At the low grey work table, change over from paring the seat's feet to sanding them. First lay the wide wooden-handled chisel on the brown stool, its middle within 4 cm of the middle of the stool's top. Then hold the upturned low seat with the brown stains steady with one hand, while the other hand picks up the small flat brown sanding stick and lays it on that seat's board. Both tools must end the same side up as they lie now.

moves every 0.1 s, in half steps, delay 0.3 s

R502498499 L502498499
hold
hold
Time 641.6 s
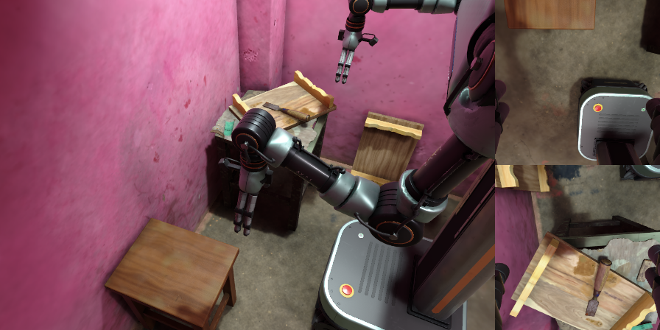C547 R587674526500600500459500409126t500425646i512574647m488574647e664607508 L503674377500600500541500591126t500575645i512426647m488426647e571642345

R500496497 L500500497
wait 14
R499498498t500501500i500499500m500499500 L500498500t500499500i500501500m500501500
R490502500501502502500t500509500i500491500m500491500 L496492508504508502500t500491500i500509500m500509500
R477506503502504503500t500512500i500488500m500488500 L492484519507516505500t500488500i500512500m500512500
R464508506504504505500t500511500i500489500m500489500 L485476530508524507500t500489500i500511500m500511500
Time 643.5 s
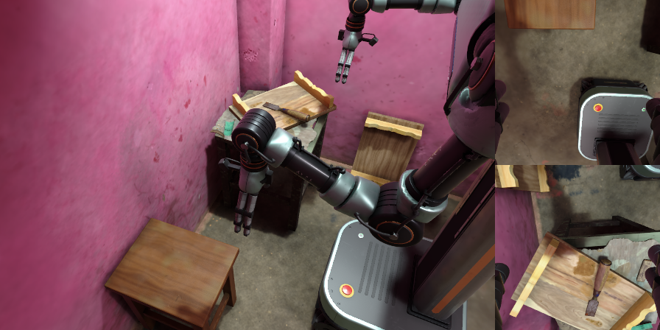C547 R587674526500600500459500409126t500425646i512574647m488574647e664607508 L503674376500600500541500591126t500575645i512426647m488426647e571642345

R455510507504506505500t500508499i500490499m500490499 L481472538509528508500t500491500i500511500m500511500
R446512509504508505500t500507500i500489500m500489500 L478470543512534509500t500493500i500511500m500511500
R439516510505508506500t500506500i500489500m500489500 L477468546513536510500t500494500i500511500m500511500
R435516508506508508500t500506500i500488500m500488500 L477468546513536510500t500494500i500511500m500511500
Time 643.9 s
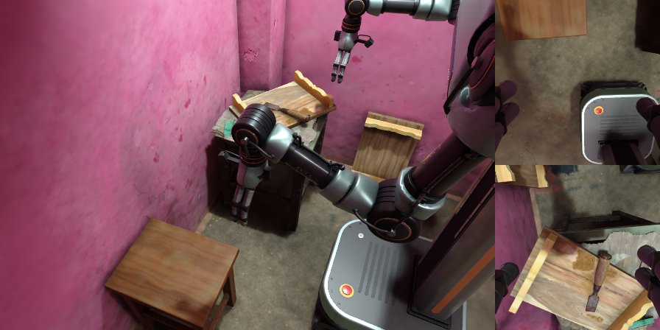C547 R583675526498600501457500410109t500436646i512562647m488562647e660614504 L501671380497600504551498586110t500564646i512437647m488437647e570642348

R433516509506508508500t500507500i500489497m500489497 L479468544513534510500t500494499i500511497m500511497
R435516511506508508500t500507500i500489493m500489493 L479468544513534510500t500493499i500511493m500511493
R433516512505508509500t500508500i500488487m500488487 L477466546513536510500t500492500i500512488m500512488
R433516512503510508500t500509497i500488486m500488486 L477468546513536510500t500491498i500511486m500511486
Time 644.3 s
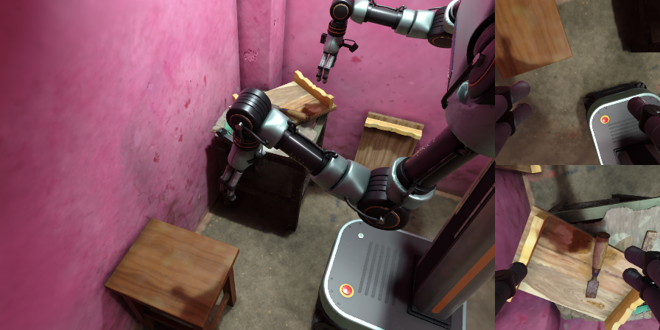C547 R570679529494600504452500412089t500444646i512550647m488550647e647625497 L496665391493599514571496570090t500556646i512449647m488449647e566640354

R435516511505510506500t500509494i500496493m500496493 L477468546515536509500t500491495i500504493m500504493
R439516510506508508500t500509491i500497495m500497495 L477468546512534509500t500491492i500503495m500503495
R443514509506506508500t500510488i500498498m500498498 L478468543512534509500t500491488
R452512507505506506500t500511492i500499499m500499499 L479466544513536510500t500496493
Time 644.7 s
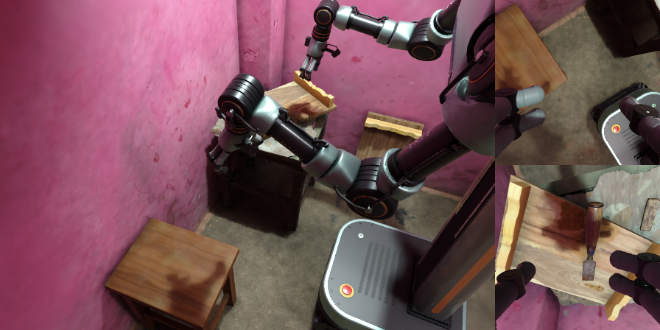C547 R555683532489599507446500416064t500453645i512534635m488534635e632631491 L491658401491596525587496549065t500547645i512465636m488465636e561638358

R458508505504506505500t500512499i500493497m500493497 L476466544513536510500t500497495
R470506503502504503500t500498501i500499500m500499500 L476468544513534510500t500498496
R477504503502504503500t500499496 L477468546513534510500t500497498i500501499m500501499
Rt500498495 L477466546515536509500t500495500i500505498m500505498
